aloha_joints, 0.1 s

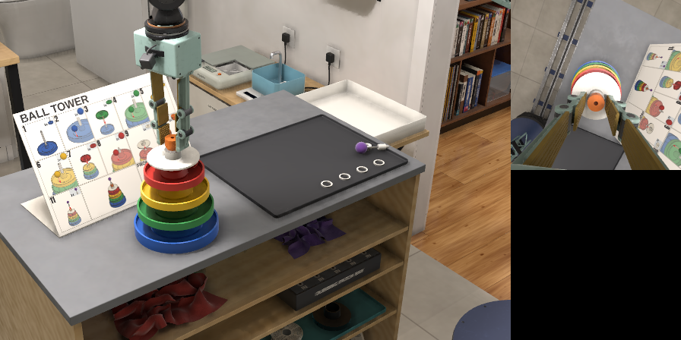R joints -18 59 48 0 73 -41, 1024 317 1111, 0 0 -100, 85 -53 -1, 43. Torso joints 228. Base. Camera 731 1785 1888, 6 -86 -50, -100 -8 1
[-0.308, 1.037, 0.840, 0.004, 1.268, -0.709, 0.24, 0.228, 0.000, 0.000, 0.000]

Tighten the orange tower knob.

[-0.308, 1.030, 0.855, 0.002, 1.253, -1.074, 0.24, 0.228, 0.000, 0.000, 0.000]
